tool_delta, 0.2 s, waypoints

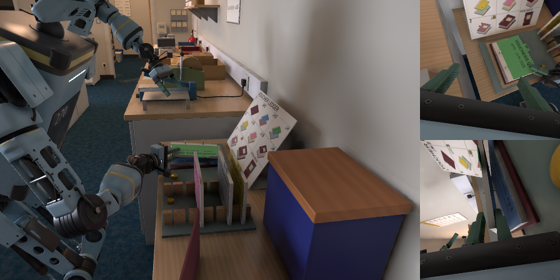R -133 526 1036, 61 11 79, -7 99 -9, 20. L -162 326 1274, 60 76 -25, -38 0 -92, 110. Base. Camera 591, 0 41 91, 100 -1 0

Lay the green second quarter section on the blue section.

R500501499499500500505 L500500500
